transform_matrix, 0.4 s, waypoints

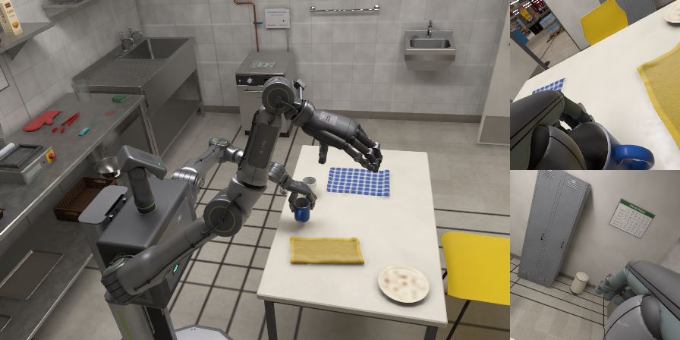R 718 -67 858, 22 17 -96, 97 -16 19, 114, tips 18 -13 147, 25 124 148, 5 125 149, -15 125 145, -33 123 122. L 473 602 113, 0 0 -100, -91 -41 0, 70, tips 18 -13 148, 26 -100 149, 5 -101 149, -15 -94 145, -32 -96 130. Camera 767 -968 1459, -25 78 -57, 96 25 -9
right matrix: 0.120 0.968 0.219 0.718 0.973 -0.159 0.167 -0.067 0.197 0.192 -0.961 0.858; gripper: 0.114; thumb: 0.018 -0.013 0.147; index: 0.025 0.124 0.148; middle: 0.005 0.125 0.149; ring: -0.015 0.125 0.145; little: -0.033 0.123 0.122
left matrix: 0.410 -0.912 0.000 0.473 -0.912 -0.410 -0.003 0.602 0.003 0.002 -1.000 0.113; gripper: 0.070; thumb: 0.018 -0.013 0.148; index: 0.026 -0.100 0.149; middle: 0.005 -0.101 0.149; ring: -0.015 -0.094 0.145; little: -0.032 -0.096 0.130

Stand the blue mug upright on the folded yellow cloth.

right matrix: 0.120 0.968 0.219 0.719 0.973 -0.159 0.167 -0.067 0.197 0.193 -0.961 0.858
left matrix: 0.189 -0.982 -0.003 0.513 -0.982 -0.189 -0.001 0.461 0.000 0.003 -1.000 0.119; gripper: 0.056; thumb: 0.018 -0.042 0.143; index: 0.025 -0.082 0.147; middle: 0.005 -0.090 0.147
